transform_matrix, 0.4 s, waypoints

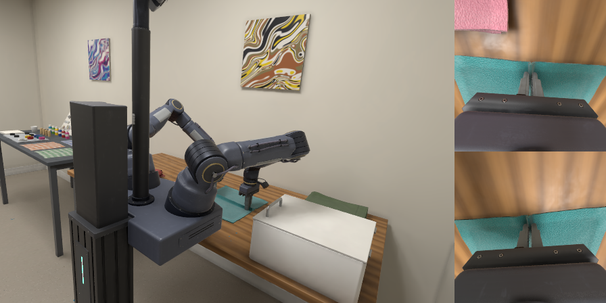R 493 -117 16, 1 0 -100, -100 3 -1, 5. L 501 114 16, 1 0 -100, 100 -3 1, 5. Base. Camera -491 -676 550, 79 57 -23, 60 -80 8
right matrix: -0.032 -0.999 0.005 0.493 -0.999 0.032 -0.002 -0.117 0.001 -0.005 -1.000 0.016; gripper: 0.005
left matrix: 0.034 0.999 0.005 0.501 0.999 -0.034 -0.001 0.114 -0.001 0.005 -1.000 0.016; gripper: 0.005
base: 0.000 0.000 0.000

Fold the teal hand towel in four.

right matrix: -0.035 -0.999 -0.007 0.493 -0.999 0.035 0.002 -0.118 -0.002 0.007 -1.000 0.044
left matrix: 0.031 0.999 0.009 0.500 0.999 -0.031 -0.010 0.115 -0.009 0.009 -1.000 0.044
